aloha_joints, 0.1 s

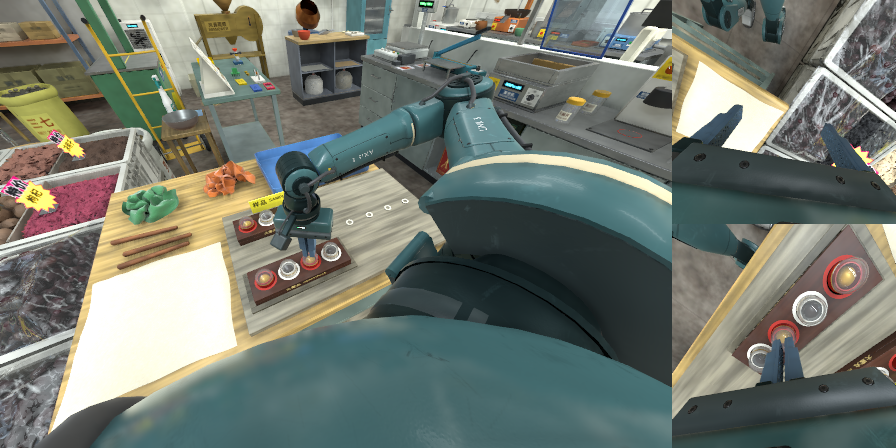R joints 95 64 -109 129 -97 77 -61, 340 -242 89, -1 0 -100, 80 60 0, 5. L joints -25 128 35 128 120 -73 53, 337 246 246, 0 0 -100, 0 100 0, 110. Torso joints 385. Base. Head -47 47. Camera 83 -58 512, 46 -50 -73, -73 -68 0
[-0.436, 2.232, 0.606, 2.240, 2.089, -1.267, 0.929, 1.00, 1.655, 1.119, -1.905, 2.253, -1.702, 1.350, -1.068, 0.04, 0.385, 0.000, 0.000, 0.000, -0.822, 0.821]

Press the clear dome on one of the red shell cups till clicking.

[-0.438, 2.231, 0.604, 2.240, 2.088, -1.266, 0.928, 1.00, 1.663, 1.073, -1.882, 2.243, -1.676, 1.364, -1.037, 0.07, 0.385, 0.000, 0.000, 0.000, -0.821, 0.821]
